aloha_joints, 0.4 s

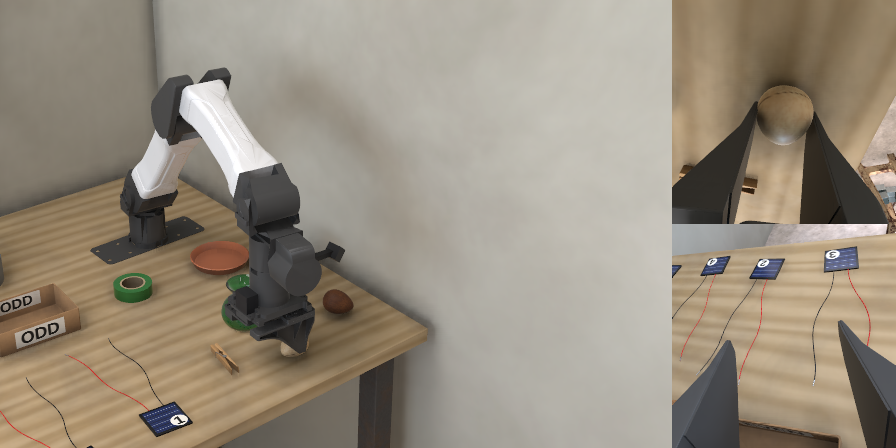R joints -64 -38 165 38 22 111, 273 -341 121, 87 32 -37, 32 -95 -7, 75. L joints 8 40 73 67 89 -85, 494 278 24, 0 -1 -100, 100 -6 0, 36. Camera 1570 -593 962, -66 58 -47, 66 75 1
[0.148, 0.690, 1.279, 1.174, 1.560, -1.482, 0.49, -1.113, -0.662, 2.874, 0.669, 0.391, 1.930, 1.00]

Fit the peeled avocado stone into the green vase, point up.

[0.148, 0.689, 1.287, 1.151, 1.560, -1.491, 0.75, -1.113, -0.662, 2.874, 0.669, 0.391, 1.930, 1.00]
